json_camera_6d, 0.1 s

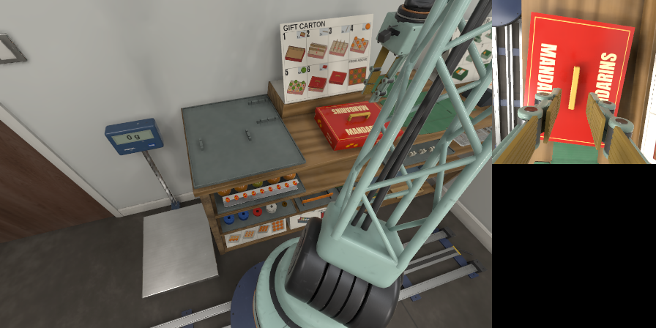R 473 -270 784, 0 61 79, -19 -78 60, 40. Camera 640, 0 -61 -79
{"arm": {"position": [0.473, -0.270, 0.784], "rotation": [-0.982, 0.153, -0.114, -0.191, -0.776, 0.601], "gripper": 0.040}}

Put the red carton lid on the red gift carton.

{"arm": {"position": [0.473, -0.274, 0.779], "rotation": [-0.982, 0.150, -0.118, -0.191, -0.772, 0.606], "gripper": 0.040}}
